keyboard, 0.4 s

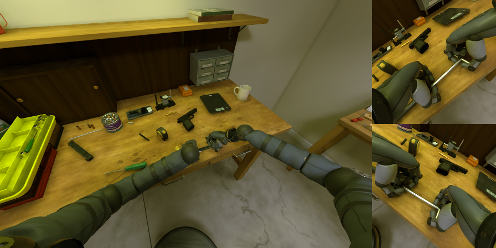R 139 618 415, -21 97 -14, -57 0 82, 6, tips 18 31 107, 18 61 108, 6 43 74, -10 40 66, -22 39 59. L 54 616 374, 23 97 5, 19 0 -98, 8, tips 18 -30 106, 18 -61 108, 6 -44 74, -10 -41 66, -21 -39 60. Head 3 46. Camera 614, 0 72 69, 100 0 0

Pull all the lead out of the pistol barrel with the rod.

R> d3 w1 q1 x6 thumb 2 13 -8 index 3 -15 -9 middle 0 0 -3 ring 0 0 -2 little 0 1 -2 L> f1 x7 thumb -1 -5 0 index 0 6 0
